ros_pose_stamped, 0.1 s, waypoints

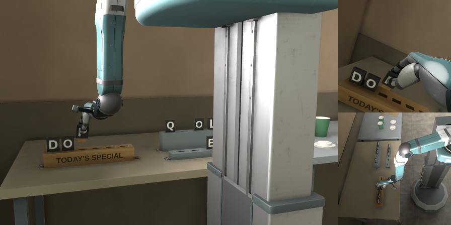R 234 -597 931, 34 -47 -81, -8 -88 47, 5, tips 15 33 124, 22 53 126, 4 54 125. Base. Camera 279 584 1153, -29 -94 -14, -95 30 0
pose: {position: {x: 0.2344, y: -0.5974, z: 0.9310}, orientation: {x: 0.952, y: 0.004, z: 0.177, w: 0.248}}
gripper: {position: 0.0054}
thumb: {thumb_x: 0.0152, thumb_y: 0.0331, thumb_z: 0.1244}
index: {index_x: 0.0215, index_y: 0.0529, index_z: 0.1259}
middle: {middle_x: 0.0040, middle_y: 0.0542, middle_z: 0.1253}
base: {forward: 0.0000, left: 0.0000, turn_left: 0.000}

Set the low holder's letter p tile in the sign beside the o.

pose: {position: {x: 0.2354, y: -0.5970, z: 0.9184}, orientation: {x: 0.952, y: 0.003, z: 0.176, w: 0.249}}
gripper: {position: 0.0000}
thumb: {thumb_x: 0.0187, thumb_y: 0.0509, thumb_z: 0.1185}
index: {index_x: 0.0201, index_y: 0.0419, index_z: 0.1216}
middle: {middle_x: 0.0042, middle_y: 0.0508, middle_z: 0.1239}
base: {forward: -0.0005, left: 0.0000, turn_left: 0.000}
